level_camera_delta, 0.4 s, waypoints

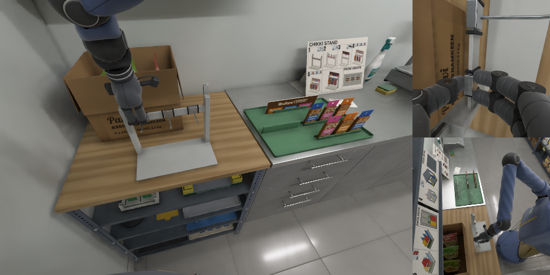R -220 351 459, -7 95 30, 23 31 -92, 8, tips 0 -33 177, 15 -2 170, -15 -2 170. Base. Camera 553, 0 70 72, 100 0 0

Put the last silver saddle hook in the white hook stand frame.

R500500500500499500512t500493500i500505503m500505503 B500500500
